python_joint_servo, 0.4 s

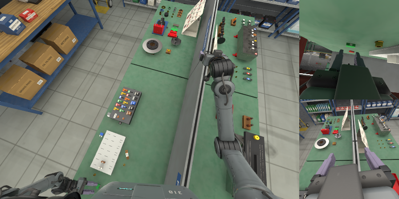R joints 25 21 -11 105 0 -70 21, 684 -314 511, 85 -19 -49, -16 -98 9, 94. L joints -23 56 -60 57 -39 45 132, -122 382 42, -21 -78 -59, 96 -26 0, 37. Torso joints 716. Base. Camera 216 3 974, 36 2 -93, 6 -100 0
right.servo_j([0.439, 0.359, -0.188, 1.828, -0.001, -1.218, 0.359])
right.gripper.move(0.094)
left.servo_j([-0.408, 0.981, -1.052, 0.998, -0.676, 0.791, 2.308])
left.gripper.move(0.037)
torso.move(0.716)
base.move(0.000, 0.000, 0.000)

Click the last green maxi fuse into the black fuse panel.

left.servo_j([-0.309, 0.886, -1.148, 0.822, -0.700, 0.852, 2.266])
